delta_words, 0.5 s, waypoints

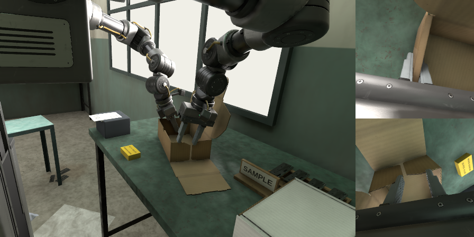R 50 290 631, -25 96 10, -94 -22 -27, 46. L 14 338 847, 41 91 11, 27 0 -96, 9. Base. Camera 372, 2 33 95, 100 -6 0

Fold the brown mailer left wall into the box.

R left 2 down 10 near 2 tipnear 1 open 1 L right 1 down 18 near 1 tipaway 0 close 1 B500500500
